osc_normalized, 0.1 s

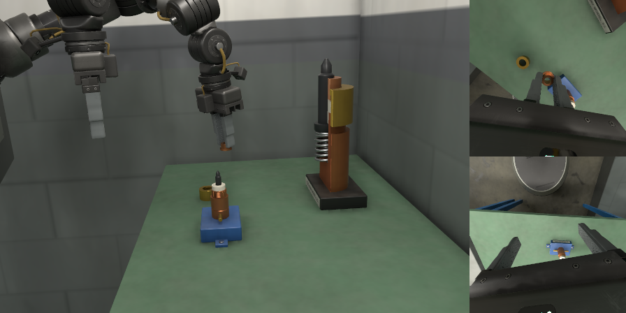R 297 0 1101, 0 0 -100, 0 100 0, 110. L 566 133 1008, 12 4 -99, 31 -95 0, 21. Base. Camera 293 -768 1246, 30 91 -28, 95 -32 -5

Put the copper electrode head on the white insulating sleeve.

[0.000, 0.000, 0.000, 0.000, 0.000, 0.000, -1.00, -0.067, -0.127, 0.013, 0.000, 0.000, 0.000, 0.99, 0.000, 0.000, 0.000]
